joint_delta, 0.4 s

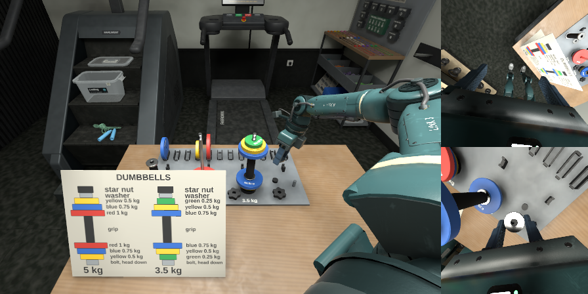R joints 86 72 -117 61 -61 61 -33, 438 -562 141, 10 20 -98, 21 -96 -17, 40. L joints 126 23 -115 62 123 -97 34, 547 179 496, 0 0 -100, 0 -100 0, 110. Torso joints 497. Base. Head -36 39. Camera 98 -51 657, 63 -46 -63, -59 -81 0

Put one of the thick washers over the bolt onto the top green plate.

R593546574534492669245490 L499500500501499501500500 B500500500
